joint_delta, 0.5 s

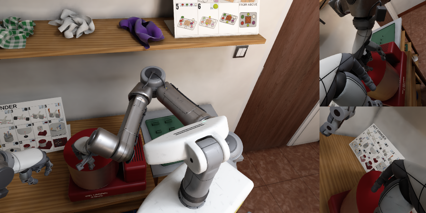R joints 94 28 -79 134 58 -101 119, 467 91 1150, 2 1 -100, 100 9 2, 31, tips 13 18 134, 16 84 136, 7 47 80, -11 44 71. L joints 49 85 -19 135 117 -70 -19, 459 242 1227, 9 1 -100, -13 99 0, 10, tips 15 -32 134, 16 -70 136, 7 -46 80, -11 -43 71. Torso joints 810. Base. Camera -50 270 1915, 49 -55 -67, -69 -72 7

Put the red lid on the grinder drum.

done
